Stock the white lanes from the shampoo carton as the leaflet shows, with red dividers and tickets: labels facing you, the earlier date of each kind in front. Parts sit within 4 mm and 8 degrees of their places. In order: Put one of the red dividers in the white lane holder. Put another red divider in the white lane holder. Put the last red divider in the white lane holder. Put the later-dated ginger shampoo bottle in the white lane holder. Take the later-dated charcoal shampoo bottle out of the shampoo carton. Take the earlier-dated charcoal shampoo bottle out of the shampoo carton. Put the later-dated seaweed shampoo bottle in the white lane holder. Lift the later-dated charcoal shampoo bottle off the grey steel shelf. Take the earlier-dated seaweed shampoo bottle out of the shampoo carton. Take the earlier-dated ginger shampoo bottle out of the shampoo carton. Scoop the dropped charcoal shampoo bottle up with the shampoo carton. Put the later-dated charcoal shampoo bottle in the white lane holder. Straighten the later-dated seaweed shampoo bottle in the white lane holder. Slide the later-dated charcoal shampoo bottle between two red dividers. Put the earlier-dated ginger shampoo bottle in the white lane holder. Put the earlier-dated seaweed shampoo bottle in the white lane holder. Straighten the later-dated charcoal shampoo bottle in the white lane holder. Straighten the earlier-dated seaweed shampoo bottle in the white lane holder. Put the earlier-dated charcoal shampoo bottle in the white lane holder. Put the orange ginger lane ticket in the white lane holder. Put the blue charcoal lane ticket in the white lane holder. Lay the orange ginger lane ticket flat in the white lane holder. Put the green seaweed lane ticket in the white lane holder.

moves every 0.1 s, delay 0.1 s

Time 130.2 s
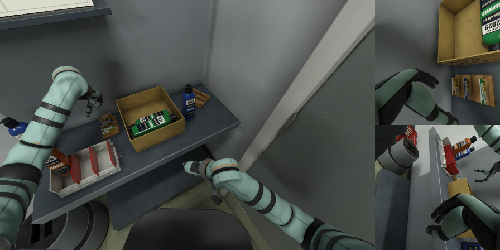C552 R504639303508594532405497531015t512526604i518553605m504553605e584620249 L402612360463591485496482402073t513504605i517419606m503418605e392591277 E501548

L552510518500481490500
L551508517500481488500
L552505516499481487500
L553502514499481486500
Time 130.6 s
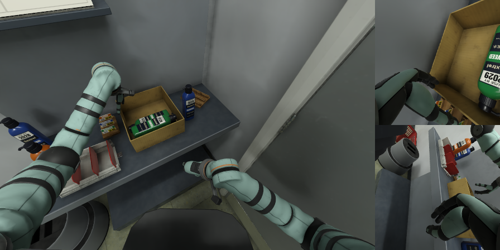C552 R504639303508594532405497531015t512526604i518553605m504553605e584620249 L425617368484596475522479405073t513504605i517419606m503418605e411593289 E501548

L550501512498482485500
L543501509498484484500
L530502505498487487500
L517503502499491490500
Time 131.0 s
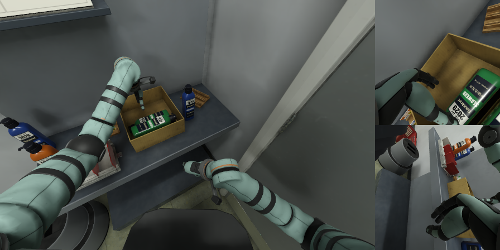C552 R504639303507594532405497531015t512526604i518553605m504553605e584620249 L446618373513595471540468414073t513504605i517419606m503418605e427591297 E501548

L507502500500495494500
hold
hold
hold
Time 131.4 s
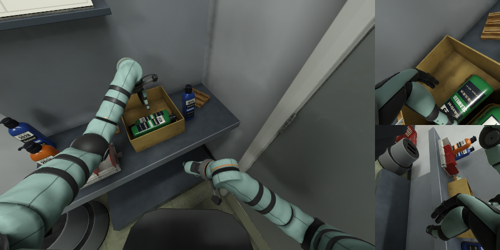C552 R504639303507594532405497531015t512526604i518553605m504553605e584620249 L450619374521593471543464417073t513504605i517419606m503418605e430590298 E501548

hold
hold
hold
L499499498
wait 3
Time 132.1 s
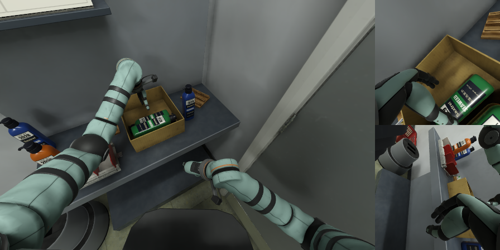C552 R504639303507594532405497531015t512526604i518553605m504553605e584620249 L449620374521593471543465417073t513504605i517419606m503418605e430591298 E501548

L502508497
L503518495501500499500
L503525494
L504528493501500499500
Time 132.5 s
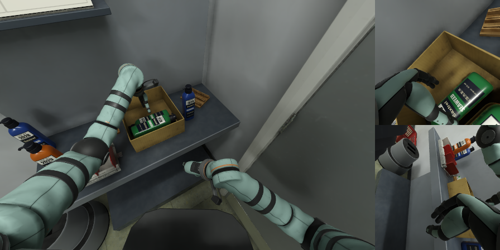C552 R504639303507594532405497531015t512526604i518553605m504553605e584620249 L450625373522593472543465417073t513504605i517419606m503418605e430593296 E501548

L505529492
L504526493t500498500i500501500m500503500
L504521495t500496500i500503500m500505500
L503514496i500503500
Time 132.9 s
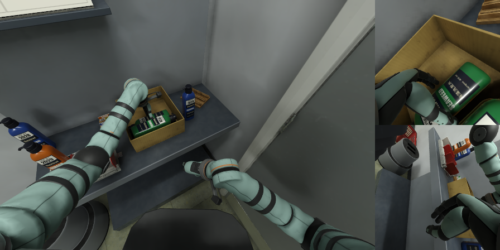C552 R504639303507594532405497531015t512526604i518553605m504553605e584620249 L452638370522593472543465417071t513503605i517419606m503419605e429598292 E501548

L501506497t500496500i500503500m500505500
L500501498t500496500i500503500m500505500
Li500503500m500505500
Lt500497500i500503500m500505500
